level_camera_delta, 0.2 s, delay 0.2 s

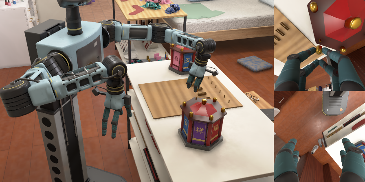R -79 665 891, 0 100 0, 40 0 92, 112, tips 19 -66 131, 19 66 131, -19 66 131, -19 -66 131. L 259 750 1283, -16 98 9, -47 1 -88, 12, tips 19 13 130, 19 -15 131, -19 -5 130, -19 5 131. Base. Camera 979, -1 51 86, 100 1 0

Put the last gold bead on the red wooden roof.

R500500501 L503506495499500499488t500485494i500524488m500520488r500478487 B500500500
